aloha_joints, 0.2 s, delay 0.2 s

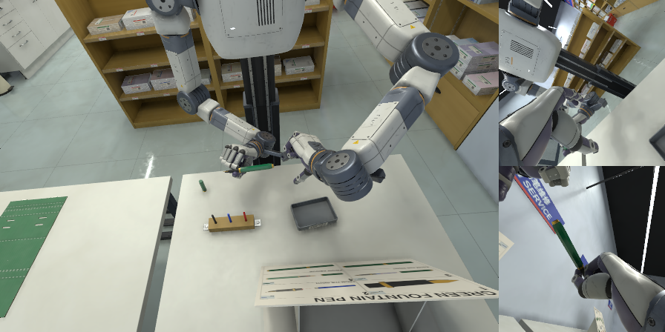R joints -3 7 -53 84 -114 -93 105, 436 -109 201, 82 -53 -20, 15 -13 98, 0, tips 35 62 106, 21 42 64, 6 40 64, -10 38 59, -22 37 55. L joints 66 25 -82 71 -54 106 42, 436 79 247, -30 -41 -86, 95 -3 -32, 85, tips 15 4 124, 24 -96 126, 6 -97 125, -10 -40 66, -21 -39 59. Torso joints 908. Base. Camera 863 4 755, -64 -7 -76, 2 99 -11
[1.157, 0.444, -1.426, 1.235, -0.940, 1.844, 0.739, 0.89, 0.015, 0.004, 0.124, 0.024, -0.096, 0.126, 0.006, -0.097, 0.125, -0.010, -0.040, 0.066, -0.021, -0.039, 0.059, -0.052, 0.115, -0.922, 1.469, -1.990, -1.617, 1.825, 0.00, 0.035, 0.062, 0.106, 0.021, 0.042, 0.064, 0.006, 0.040, 0.064, -0.010, 0.038, 0.059, -0.022, 0.037, 0.055, 0.908, 0.000, 0.000, 0.000]

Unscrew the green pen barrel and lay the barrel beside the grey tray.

[1.036, 0.664, -1.267, 1.557, -1.095, 1.606, 0.169, 0.48, 0.015, -0.020, 0.124, 0.024, -0.077, 0.125, 0.006, -0.079, 0.125, -0.010, -0.041, 0.066, -0.021, -0.039, 0.059, -0.052, 0.116, -0.922, 1.470, -1.989, -1.617, 1.826, 0.00, 0.030, 0.081, 0.080, 0.020, 0.042, 0.063, 0.006, 0.040, 0.064, -0.010, 0.038, 0.059, -0.022, 0.037, 0.055, 0.908, 0.000, 0.000, 0.000]
